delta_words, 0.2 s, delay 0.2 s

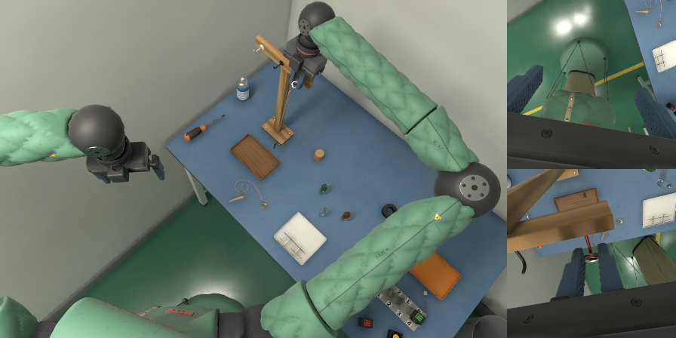R 133 852 629, -12 99 -11, 69 0 -72, 17. L -260 741 291, 0 100 0, 100 0 7, 110. Camera 1338, 1 92 38, 100 -1 0

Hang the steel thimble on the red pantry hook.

R down 5 tipaway 6 tipright 6 close 17 L right 0
